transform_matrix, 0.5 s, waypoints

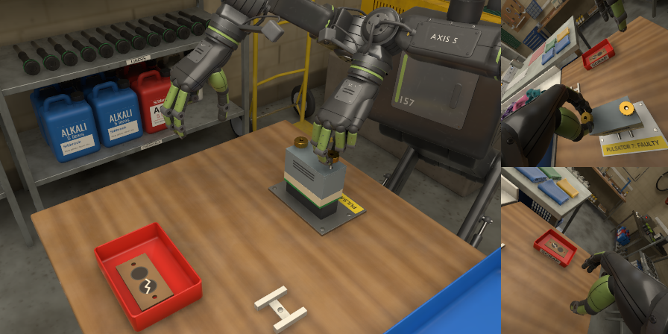R 548 -236 1004, 1 0 -100, 97 -24 1, 70, tips 15 4 124, 24 90 125, 6 90 125, -10 40 66, -22 39 60. L 412 -51 950, -1 0 -100, -100 3 1, 16, tips 15 -29 124, 25 -58 125, 6 -62 125, -10 -43 56, -22 -42 51. Base. Camera 1013 278 1416, -61 -52 -60, -65 76 0
right matrix: 0.240 0.971 0.010 0.548 0.971 -0.240 0.003 -0.236 0.005 0.009 -1.000 1.004; gripper: 0.070; thumb: 0.015 0.004 0.124; index: 0.024 0.090 0.125; middle: 0.006 0.090 0.125; ring: -0.010 0.040 0.066; little: -0.022 0.039 0.060
left matrix: -0.026 -1.000 -0.009 0.412 -1.000 0.026 0.000 -0.051 0.000 0.009 -1.000 0.950; gripper: 0.016; thumb: 0.015 -0.029 0.124; index: 0.025 -0.058 0.125; middle: 0.006 -0.062 0.125; ring: -0.010 -0.043 0.056; little: -0.022 -0.042 0.051
base: 0.000 0.000 0.000

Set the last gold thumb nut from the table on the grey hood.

right matrix: 0.240 0.971 0.009 0.548 0.971 -0.240 0.003 -0.236 0.005 0.008 -1.000 1.004; index: 0.024 0.089 0.125; middle: 0.007 0.090 0.125; ring: -0.010 0.040 0.065; little: -0.021 0.039 0.059
left matrix: -0.026 -1.000 -0.008 0.411 -1.000 0.026 0.000 -0.051 0.000 0.008 -1.000 0.941; gripper: 0.001; thumb: 0.018 -0.046 0.119; index: 0.022 -0.050 0.122; middle: 0.006 -0.054 0.122; ring: -0.010 -0.044 0.055
